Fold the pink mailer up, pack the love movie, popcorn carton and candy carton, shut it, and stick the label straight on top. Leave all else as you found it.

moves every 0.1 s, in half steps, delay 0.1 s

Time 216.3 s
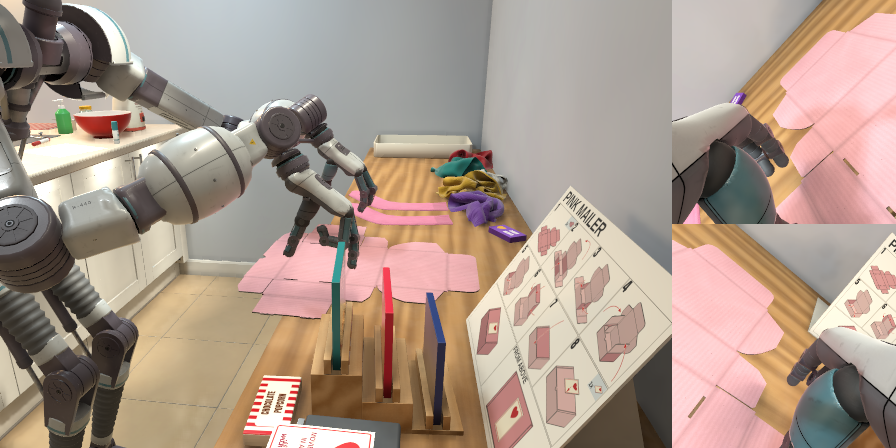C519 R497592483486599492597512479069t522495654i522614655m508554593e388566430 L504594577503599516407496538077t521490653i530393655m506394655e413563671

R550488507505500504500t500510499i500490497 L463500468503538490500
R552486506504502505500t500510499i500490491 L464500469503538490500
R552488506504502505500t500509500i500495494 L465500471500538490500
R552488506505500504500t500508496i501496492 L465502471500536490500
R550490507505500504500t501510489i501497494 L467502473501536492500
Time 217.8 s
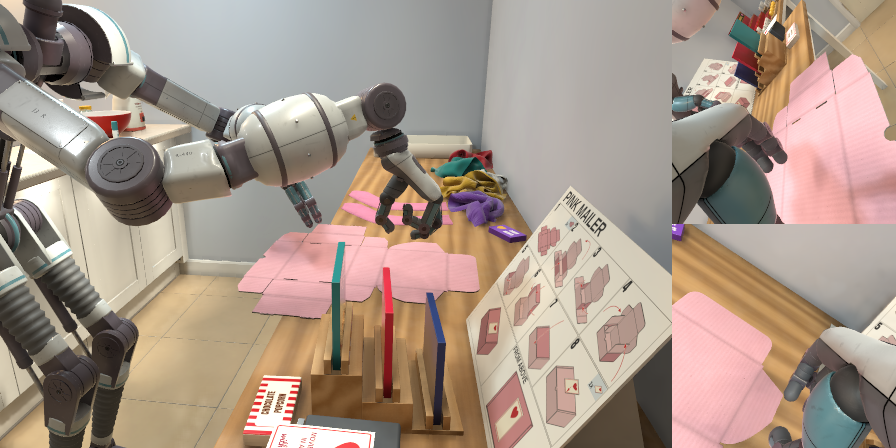C519 R535583488472596505594529481026t523526642i524590641m509554591e420546457 L480594553542591500484508598082t521493653i530391655m506391655e408557682

R526512501 L468504471503538490500
R516514498502502499500 L468504471503536490500
R510518497 L462520473501534492500
R510520497 L459540479502532493500
R510520497 L460562490502520496500
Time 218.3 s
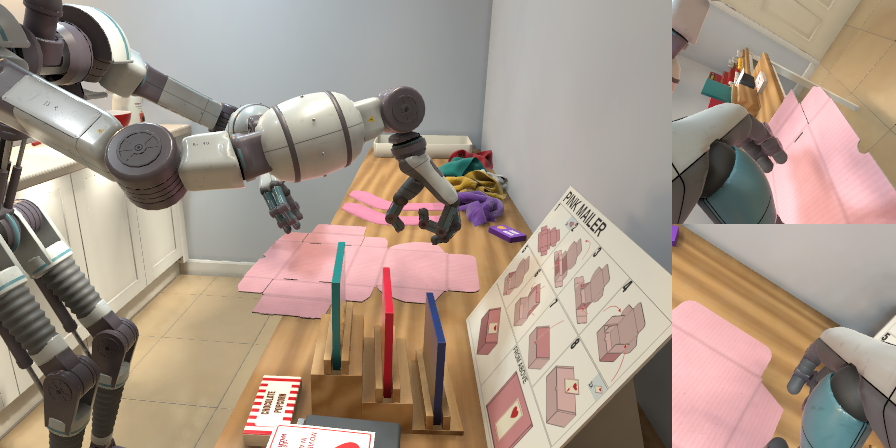C519 R541586488471595507593530481035t523520640i523596641m508554592e422544462 L471596545548587487516506598082t521493653i530391655m506391655e409555682

R512518499 L468572501
R512518499 L481564504498502501500
R509518498 L494542502
R510518497 L500530500500500500500
R512520496 L500528500
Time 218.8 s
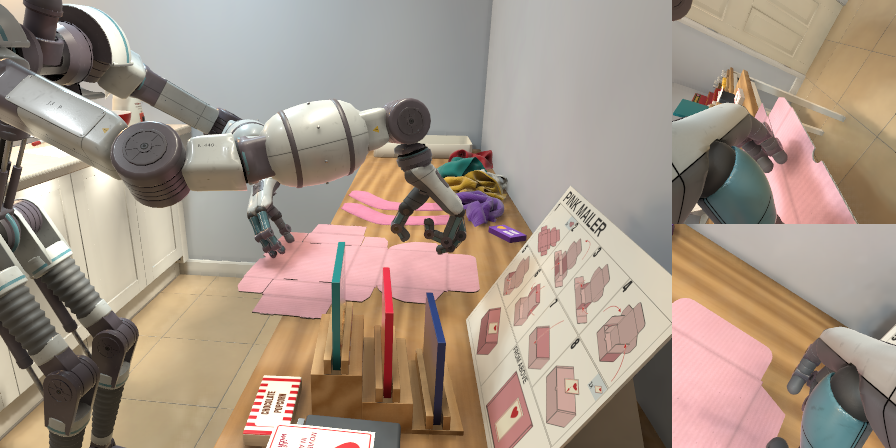C519 R544591488471595507593530481035t523520640i523596641m508554592e424544465 L466611545548586484523505597082t521493653i530391655m506391655e405560682

R510520497 L499528498
R509516498 L498528501
R507510500 L500518500
hold
hold
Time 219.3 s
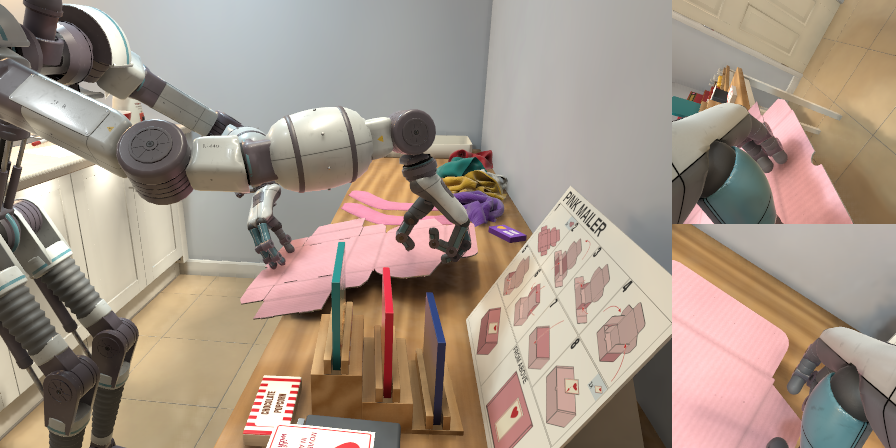C519 R546595488471595507593530481035t523520640i523596641m508554592e425544467 L466616545548586485523505597083t521494653i530391655m506391655e404562681

L500500500t501500500
R500502500
R500516500
R498530501
R491536504
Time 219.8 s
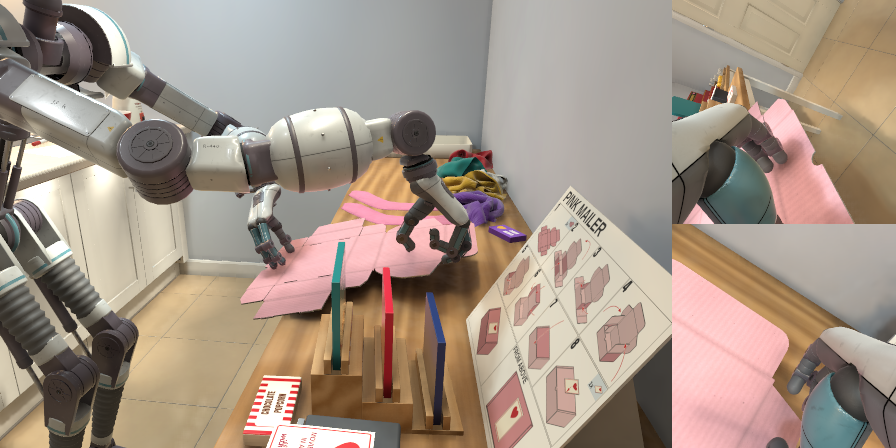C519 R546597487471596507594530481035t523520640i523596641m508554592e424545467 L466616545548586485523505597083t521494653i530391655m506391655e404562681

R484530505
R472522506
R466512508e474526469
R466504508500498500500
R471496505
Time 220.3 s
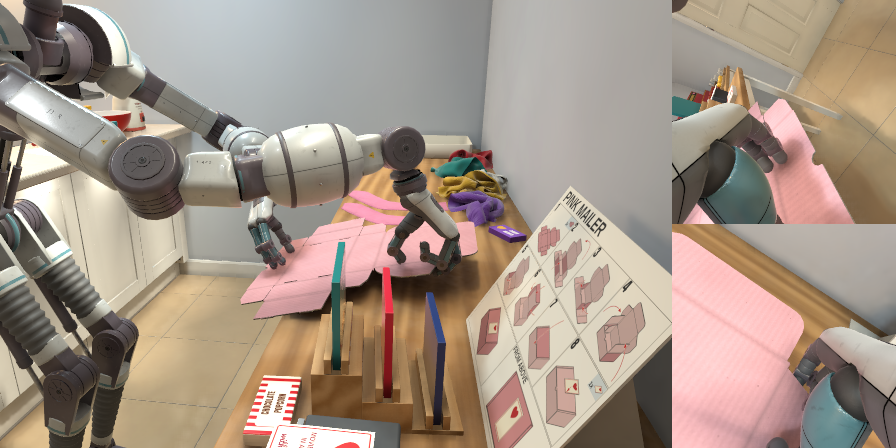C519 R540602489472596506594529480035t523520640i523596641m508554592e419551462 L466616545548586485523505597083t521494653i530391655m506391655e404562681

R481490504
R491482502 L500494500
L503464500
R500494500 L510434500
L539430495t499500500
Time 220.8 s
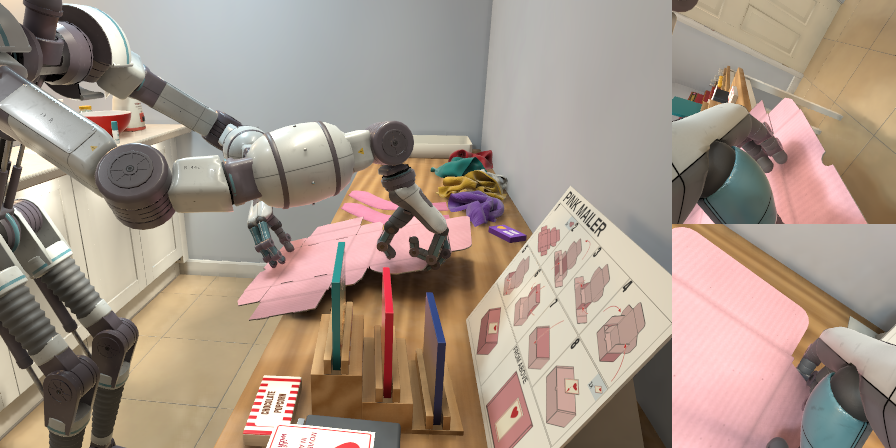C519 R537600490471596506594529481035t523520640i523596641m508554592e418552460 L466612545548586484523505597083t522494653i530391655m506391655e406559682

L570450492
R500502500 L597472489
L607486489
L610490489e547486457
L601494491e543488457
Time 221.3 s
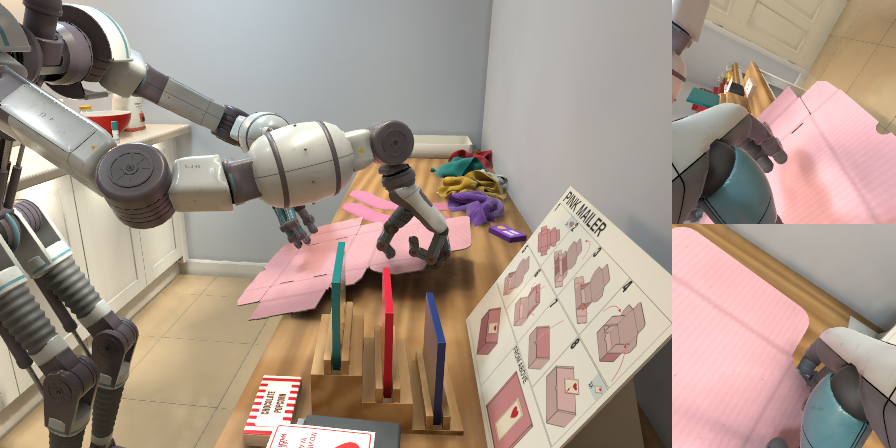C519 R537600490471596506594529481035t523520640i523596641m508554592e418552460 L487602543547587484523505597083t521494653i530391655m506391655e417555673

L565512496e524498469
L526534498
R496500501500500497500 L503544500
R492500503498500494500 L498544501
R491502502497500492500 L498538501
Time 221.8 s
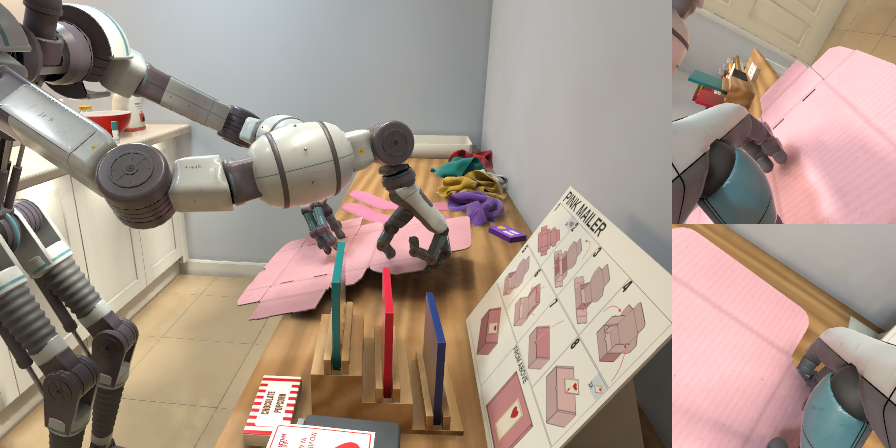C519 R536600490472596506594528481035t523520640i523596641m508554592e416554458 L498608542548587484523505597083t521494653i530391655m506391655e419557669

R494502502500500493500 L497534500t502500500
R496502501 L498524501
R500500500
Lt504499501
hold
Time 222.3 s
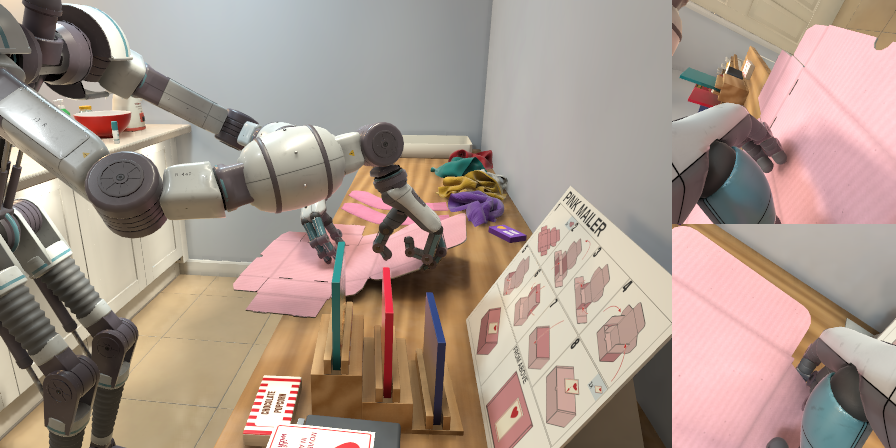C519 R535600490476597505595525481035t523520640i523597641m508554592e414556457 L498612542548586484523505597083t519494653i529391654m506391655e418558668

R498496501i500499500 Lt505500501
R482476503498502497500 L500512500i501499501
R465454507498504494500 Lt506500500
R453442508498504491500 Li502499500
R452444509498502491500 Lt504501500i501499500
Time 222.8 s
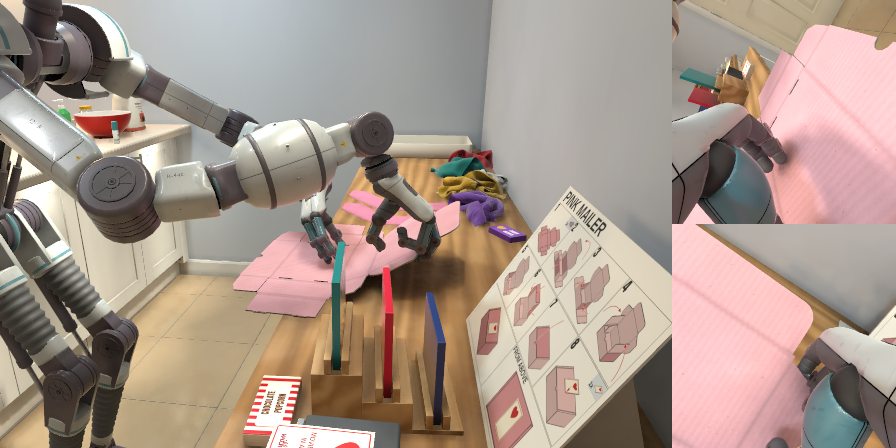C519 R529592491480598505596520479036t523520640i523598642m508554592e410558451 L498612542548586484523505597083t520493653i530391655m506391655e418558668

R451444512498502491500i501497500 Lt503496501i500502500m500502500
R448448514497500490500i501496499m500500501 Lt502492500i500505500
R442452513498500487500e463510458 Lt502494500i500504500
R439458516496500485500i500495499 Li500503500
R435464517497500482500 Lt503498500
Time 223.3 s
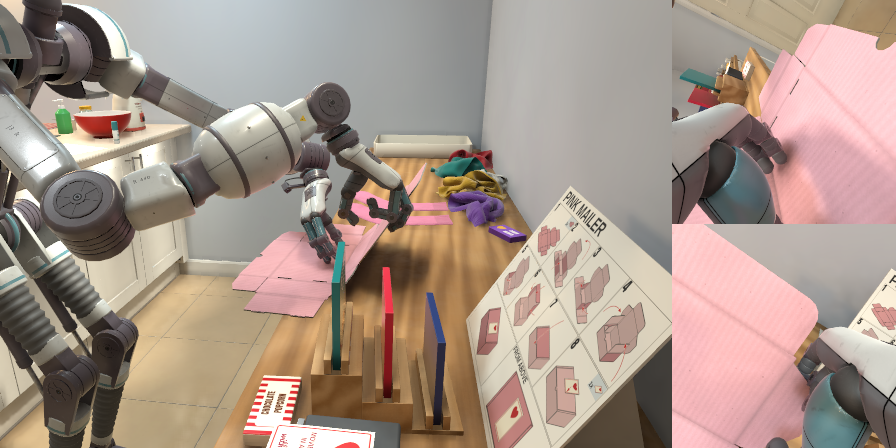C519 R515579494493600502597507477036t523520640i523598642m509554593e401561441 L498612542548586484523505597079t519491653i529391655m506392655e418558668

R432470516496498481500i500495499 Lt503499500i501502500m500499499
R429478516494498479500 Lt503500500i501501500
R428484517495500476500 Lm500499500
R426490518495500476500e442524463 Lt503501500
R429494519495500476500e445520467
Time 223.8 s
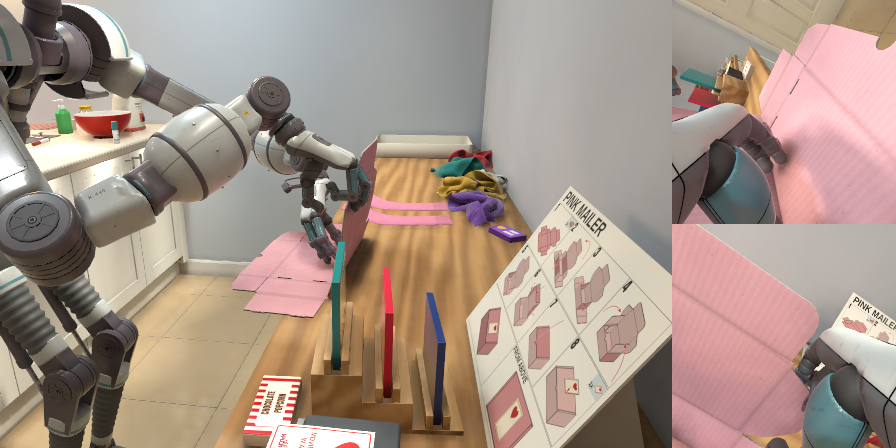C519 R498573498514599497596486478034t523520640i523594641m509554593e387568432 L498612542548586484523506597080t519491653i529391654m506391654e418559668

R456498511i500499500
R484502505499500496500 Li501500500
Ri499500500 Lm500499500
Ri499500500 Lt503501501
Ri500501500
